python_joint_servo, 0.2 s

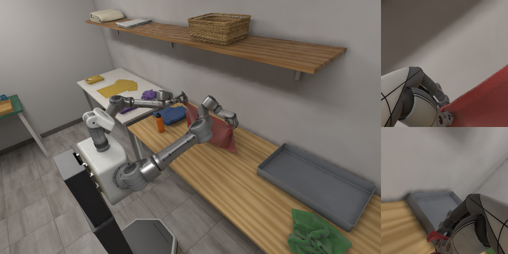R joints 100 32 -97 66 66 -97 115, 829 -194 279, 10 -19 -98, 45 -87 21, 3, tips 18 44 134, 26 63 136, 6 64 136, -11 56 132. L joints 73 68 -76 94 31 -36 72, 838 314 278, 47 -6 -88, -88 10 -47, 0, tips 18 -46 133, 24 -61 134, 5 -54 136, -11 -52 131. Torso joints 694. Base. Camera -89 -928 1131, 49 64 -58, 75 -66 -9
right.servo_j([1.739, 0.555, -1.694, 1.160, 1.158, -1.692, 2.014])
right.gripper.move(0.003)
right.move_thumb(0.018, 0.044, 0.134)
right.move_index(0.026, 0.063, 0.136)
right.move_middle(0.006, 0.064, 0.136)
right.move_ring(-0.011, 0.056, 0.132)
left.servo_j([1.267, 1.187, -1.319, 1.639, 0.537, -0.620, 1.253])
left.gripper.move(0.000)
left.move_thumb(0.018, -0.046, 0.133)
left.move_index(0.024, -0.061, 0.134)
left.move_middle(0.005, -0.054, 0.136)
left.move_ring(-0.011, -0.052, 0.131)
torso.move(0.694)
base.move(0.000, 0.000, 0.000)

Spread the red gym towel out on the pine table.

right.servo_j([1.731, 0.606, -1.703, 1.300, 1.164, -1.715, 2.104])
right.gripper.move(0.000)
right.move_thumb(0.021, 0.074, 0.119)
right.move_index(0.022, 0.043, 0.128)
right.move_middle(0.006, 0.052, 0.131)
right.move_ring(-0.011, 0.056, 0.131)
left.servo_j([1.213, 1.227, -1.309, 1.719, 0.455, -0.634, 1.325])
left.move_thumb(0.021, -0.072, 0.120)
left.move_index(0.022, -0.046, 0.128)
left.move_middle(0.005, -0.044, 0.131)
left.move_ring(-0.011, -0.053, 0.131)
